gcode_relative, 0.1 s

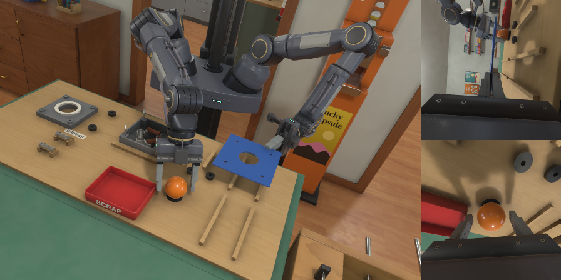R 712 33 50, 32 11 -94, -34 94 0, 75. L 513 257 97, 85 -52 0, 0 0 -100, 3. Base. Camera 1283 116 634, -81 -3 -59, -17 97 18

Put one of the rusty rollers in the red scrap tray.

T1 G91 G1 X-0.4 Y0.3 Z8.7
T2 G91 G1 X0.0 Y0.0 Z0.0 A0.0 B0.0 C0.0 S0.0
